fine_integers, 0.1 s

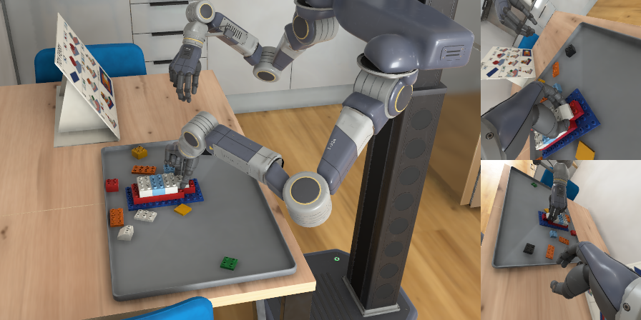R 418 -289 142, 0 0 -100, 57 82 0, 36, tips 15 21 124, 23 73 126, 6 72 126, -10 40 66, -21 39 60. L 492 5 46, 22 0 -98, 1 100 0, 26, tips 14 -26 124, 24 -66 125, 7 -66 125, -10 -43 56, -22 -42 51. Base. Camera 664 1242 907, -21 -81 -54, -97 24 2
41833,-28903,14218,9371,29962,-22,3649,1522,2117,12448,2325,7290,12560,615,7243,12560,-960,4011,6579,-2132,3869,5973,49208,468,4625,83,29181,50,2553,1391,-2569,12360,2373,-6631,12498,674,-6614,12517,-1010,-4339,5555,-2192,-4171,5111,0,0,0

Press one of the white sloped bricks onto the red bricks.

41972,-28916,14207,9380,29980,-41,3634,1509,2142,12447,2349,7322,12595,611,7226,12555,-961,4008,6538,-2115,3861,5951,49240,647,2750,200,29323,-3,1075,1798,-5601,11318,2210,-5293,12104,580,-5068,11917,-1005,-4305,5562,-2150,-4169,5108,8,-6,-2
